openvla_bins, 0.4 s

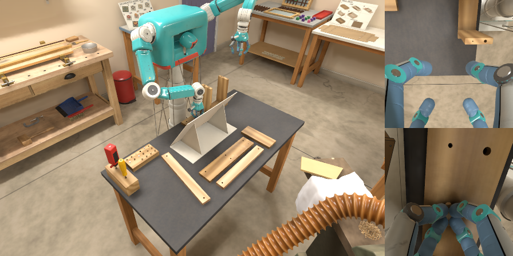R 33 -77 1631, -1 75 66, -15 -65 74, 7, tips 0 -10 122, 10 0 122, 0 10 122, -10 0 122. L 287 -467 1488, -2 76 65, -100 -1 -2, 56, tips 0 35 123, 34 0 123, 0 -34 123, -34 0 123. Base. Camera 1033, 1 -76 -65

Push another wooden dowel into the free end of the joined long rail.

128 118 120 128 128 128 0 128 130 127 125 128 126 128 125 126 131 128 126 128 128 128 128 128 128 112 128 128 128 128 128 128 128 128 128 128 128 128 128 128 128
